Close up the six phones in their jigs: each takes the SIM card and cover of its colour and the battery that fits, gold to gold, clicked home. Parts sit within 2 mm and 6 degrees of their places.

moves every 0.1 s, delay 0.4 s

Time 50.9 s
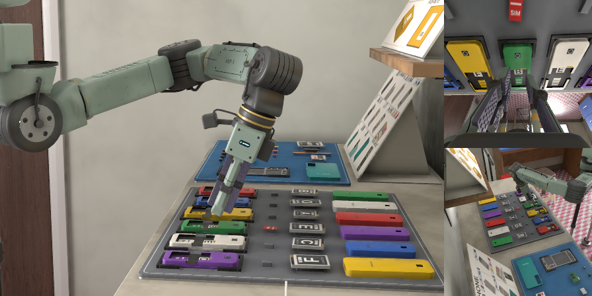C512 R509581529466594505485500401024e484526604

R516506498499502498500e505504493
R508505499
R502503499500500499500
R500501500
hold
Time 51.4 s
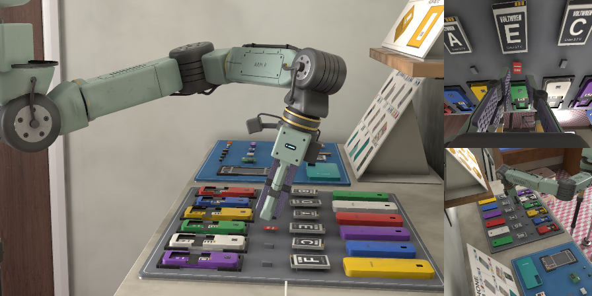C512 R526583527470595506480500402024e490528596

hold
hold
R500504500500501500500
R499508500500502500496
R499509500
R500507500
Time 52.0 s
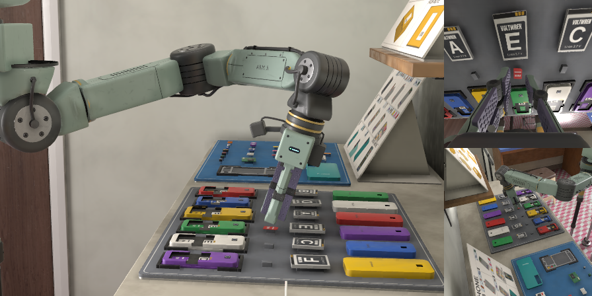C512 R527583527471596506480500402025e490528596

R500506500
R500504500
hold
hold
R500501500500500500492
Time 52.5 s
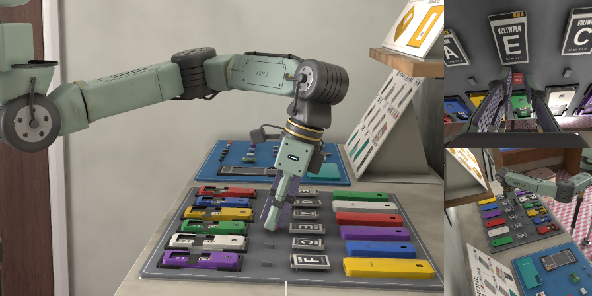C512 R527587527471596506478500402020e490530596

hold
hold
hold
hold
R500500499500500500497
hold
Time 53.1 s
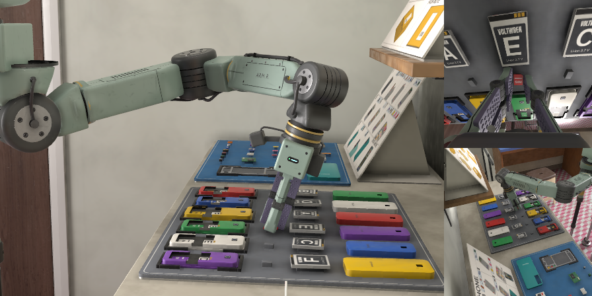C512 R527588528471596506478500402015e490530596

hold
hold
R500495500
R500489501
R497486507500500499500
R493487515499499498500e488489516
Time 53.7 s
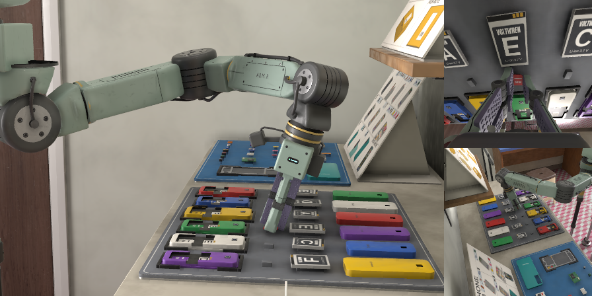C512 R527588527471596507478500402015e490530596

R488492529499498496500
R483496541499498495500
R480500546499498495500e464496545
R480501547499497494500
R480501548499497494500
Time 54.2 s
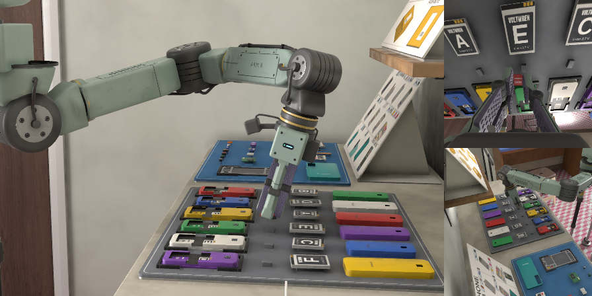C512 R524582534475597505480500402015e485526603

R480501547499498495500
R480501547499498495500e452503534
R481501546499497495500e450502530
R480501547500497495500e447505528
R480501546500498495500e448508523
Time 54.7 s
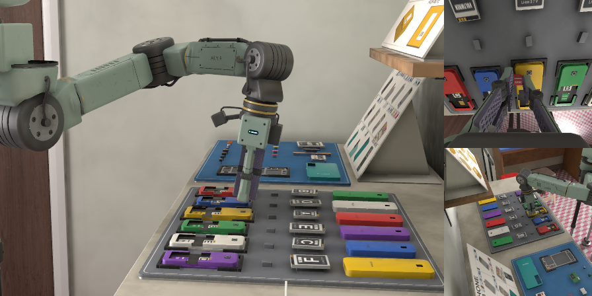C512 R512582560486599502484500401015e462527627

R482501542500498495500e451508518
R485501536500498495500e455508514
R489501525500498497500
R493502515500499499500
R498503507
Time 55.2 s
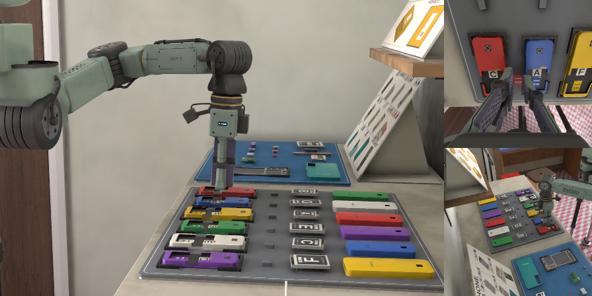C512 R502583584497600500489500401015e433530641

R500505502
R500504500
R500502499
hold
hold
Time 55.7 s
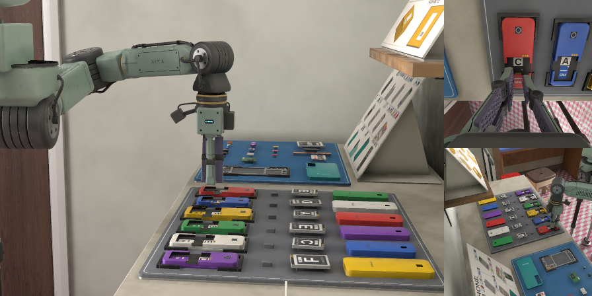C512 R498584592500600500490500400015e424533643

hold
R500502501500502500500
R500504501500503500500
R500505500
R500504500
hold
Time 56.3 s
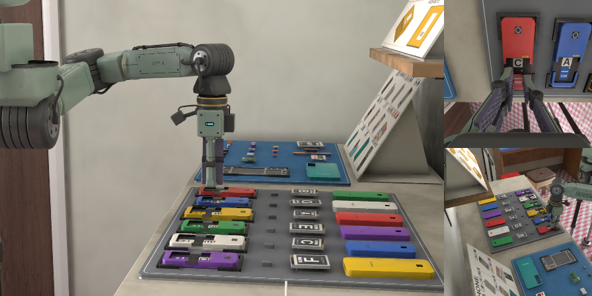C512 R498585592500600500490500400015e424533643

R500500500500500500504
hold
hold
hold
hold
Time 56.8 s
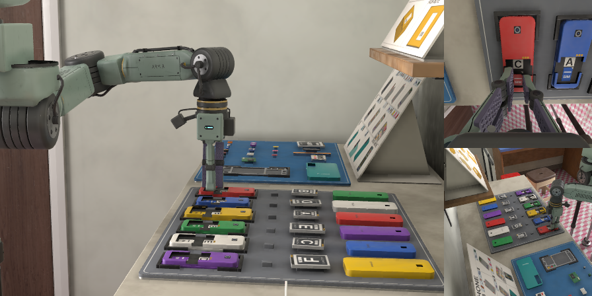C512 R498586592500600500488500401015e424534643

hold
R500497499501499506506
R499493498501498512500
R497493496502498516500e527483491
R494495495502499517500e527478488
R494497494502500518500e528474485
